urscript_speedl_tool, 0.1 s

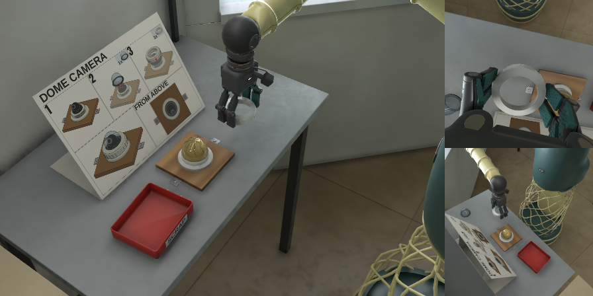R 30 909 994, -1 100 0, -64 -1 -77, 87. Camera 1017, -1 73 69, 100 1 0

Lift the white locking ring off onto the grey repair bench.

speedl(in_tool([0.004, -0.102, 0.150, 0.02, -0.02, 1.58]), a=5)
rq_move(66)
